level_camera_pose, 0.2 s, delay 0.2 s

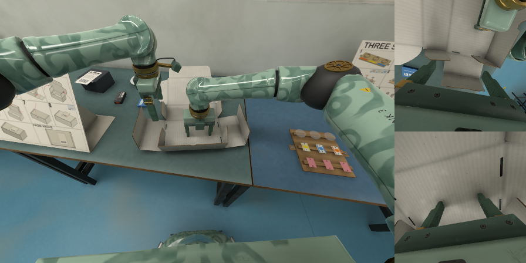R 7 454 337, 0 100 0, 100 0 6, 80. L -144 333 368, 0 100 -5, 4 -5 -100, 108. Base. Camera 469, 0 80 61, 100 0 0
R502613334500600500600500506080 L464583342500600495504495400108 B500500500

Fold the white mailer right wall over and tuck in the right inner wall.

R502615334501600500600499506080 L464584350500600495506495400108
